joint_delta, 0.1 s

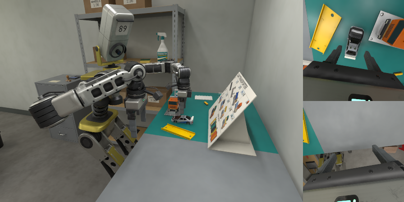R joints 145 86 -121 125 106 -107 41, 302 -354 969, 0 0 -100, 0 -100 0, 110. L joints 92 16 -87 89 -88 93 69, 444 14 884, 0 0 -100, 7 100 0, 69. Torso joints 310. Base. Camera 494 -899 1294, -23 90 -37, 97 23 -4

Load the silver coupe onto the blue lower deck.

R500501500500500500500500 L483499488500484483489500 B500500500
